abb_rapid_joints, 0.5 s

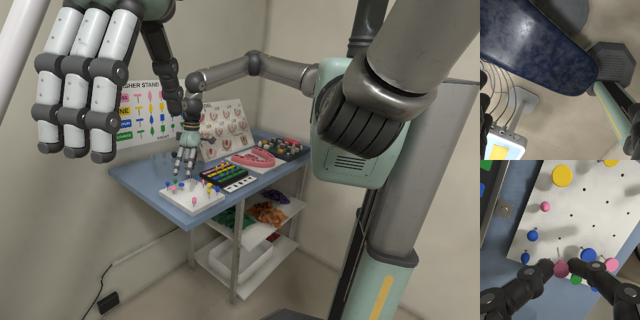R joints 102 32 -111 97 -68 11 60, 544 -142 106, -2 11 -99, -8 99 11, 10, tips 0 -14 145, 23 92 138, 0 14 146, -23 93 138. L joints 17 147 -3 112 -83 57 -165, 319 461 457, 0 0 -100, 0 -100 0, 126, tips 0 76 145, 23 -74 147, 0 -74 147, -23 -74 147. Torso joints 773. Base. Camera 164 676 520, 21 -90 -39, -97 -25 7
T_ROB_R: MoveAbsJ [101.5,31.8,-111.4,96.8,-68.4,11.3,60.3], vmax, fine, tool0;
T_ROB_R: g_MoveTo 10.3;
T_ROB_R: Set_thumb [0.0,-14.0,144.7];
T_ROB_R: Set_index [23.0,91.7,138.0];
T_ROB_R: Set_middle [0.0,14.0,146.1];
T_ROB_R: Set_ring [-23.0,92.6,137.6];
T_ROB_L: MoveAbsJ [16.5,146.5,-2.6,112.2,-83.5,57.0,-164.6], vmax, fine, tool0;
T_ROB_L: g_MoveTo 126.1;
T_ROB_L: Set_thumb [0.0,75.7,144.9];
T_ROB_L: Set_index [23.0,-74.1,146.5];
T_ROB_L: Set_middle [0.0,-74.1,146.5];
T_ROB_L: Set_ring [-23.0,-74.1,146.5];
Set_torso [773.5];
Set_base [0.0,0.0,0.0];

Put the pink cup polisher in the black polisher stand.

T_ROB_R: MoveAbsJ [106.6,47.4,-113.4,105.7,-71.6,11.7,53.5], vmax, fine, tool0;
T_ROB_R: g_MoveTo 0.0;
T_ROB_R: Set_thumb [0.0,-9.0,142.9];
T_ROB_R: Set_index [23.0,84.1,142.3];
T_ROB_R: Set_middle [0.0,7.3,144.0];
T_ROB_R: Set_ring [-23.0,91.4,138.0];
T_ROB_L: MoveAbsJ [16.5,146.5,-2.7,112.2,-83.4,57.0,-164.5], vmax, fine, tool0;
Set_base [-0.1,0.1,0.0];
